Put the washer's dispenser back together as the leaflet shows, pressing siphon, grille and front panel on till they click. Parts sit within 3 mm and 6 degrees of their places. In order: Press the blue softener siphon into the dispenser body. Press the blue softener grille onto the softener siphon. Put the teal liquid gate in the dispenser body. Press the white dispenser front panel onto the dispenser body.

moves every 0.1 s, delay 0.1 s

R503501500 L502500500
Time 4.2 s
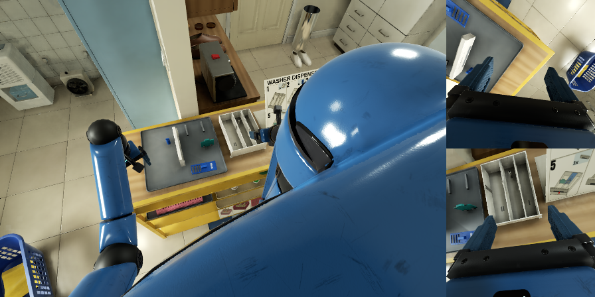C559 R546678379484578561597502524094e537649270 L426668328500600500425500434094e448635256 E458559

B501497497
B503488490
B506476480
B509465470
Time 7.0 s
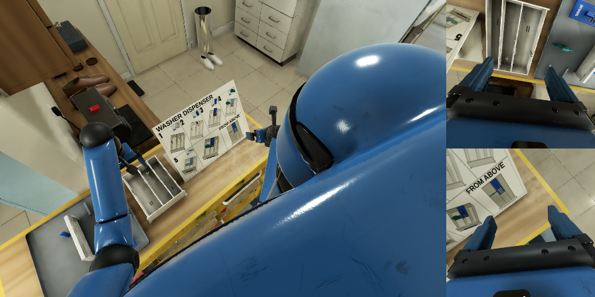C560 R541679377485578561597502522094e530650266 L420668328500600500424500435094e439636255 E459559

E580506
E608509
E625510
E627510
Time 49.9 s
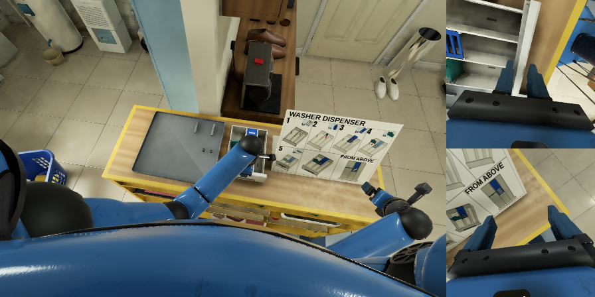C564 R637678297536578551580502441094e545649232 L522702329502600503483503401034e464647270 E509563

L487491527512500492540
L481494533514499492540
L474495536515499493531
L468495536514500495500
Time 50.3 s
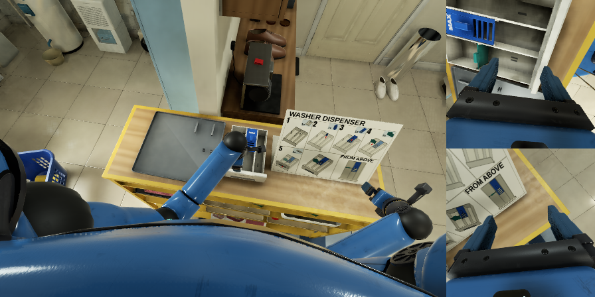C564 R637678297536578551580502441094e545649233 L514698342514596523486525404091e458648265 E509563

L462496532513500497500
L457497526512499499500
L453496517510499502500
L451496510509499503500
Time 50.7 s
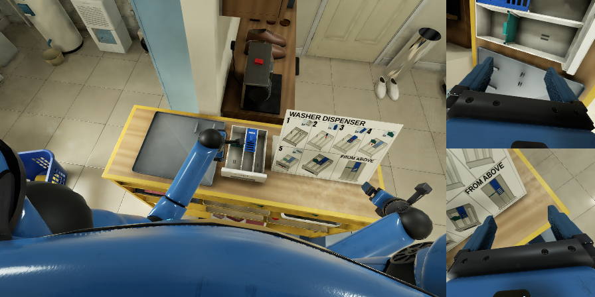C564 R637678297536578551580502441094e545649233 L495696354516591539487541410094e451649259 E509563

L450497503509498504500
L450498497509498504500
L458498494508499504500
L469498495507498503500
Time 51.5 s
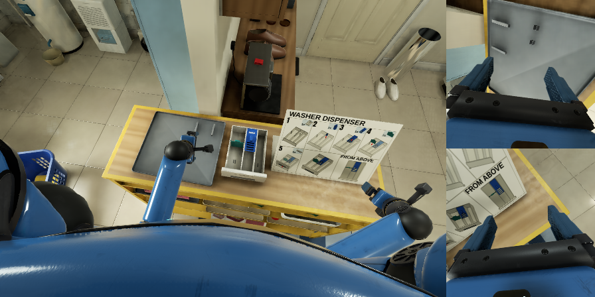C564 R637678297536578551580502441094e545649233 L470693353509584554486555417094e447649244 E509563

L500501500
hold
hold
hold
hold
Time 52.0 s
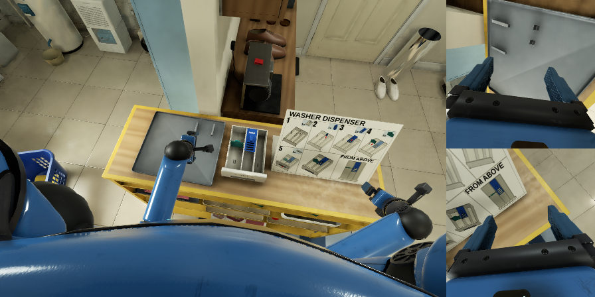C564 R637678297536578551580502441094e545649233 L470693353509584554486555417094e447649244 E509563

hold
hold
hold
hold
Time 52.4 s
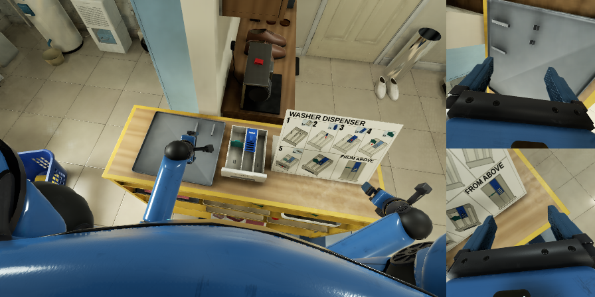C564 R637678297536578551580502441094e545649233 L470693353509584554486554417094e447649244 E509563

hold
hold
hold
hold
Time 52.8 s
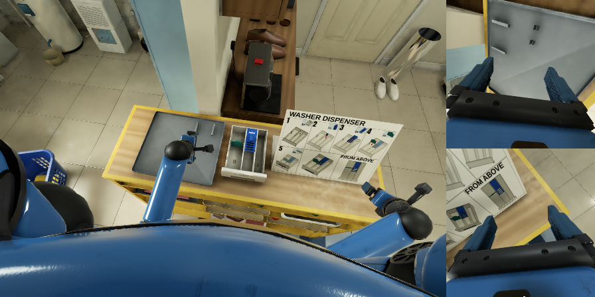C564 R637678297536578551580502441094e545649233 L470693353509584554486555417094e447649244 E509563

done
